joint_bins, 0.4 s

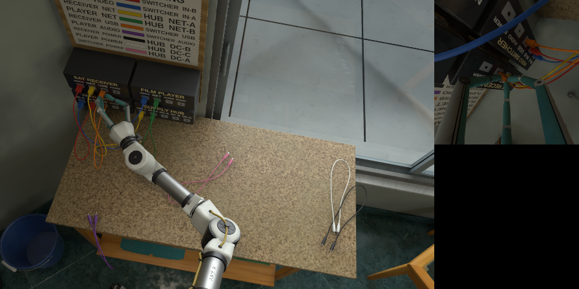R joints 55 16 -78 71 -48 -16 12, 776 193 291, 77 64 -8, -64 76 -9, 11, tips 0 -20 200, 7 4 200, -6 4 200. Torso joints 449. Base. Camera 99 -202 1419, 45 -3 -89, 11 -99 8

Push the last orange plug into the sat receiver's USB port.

133 123 110 136 149 84 116 15 128 128 128 128 128 128 128 128 128 128 128 128 128
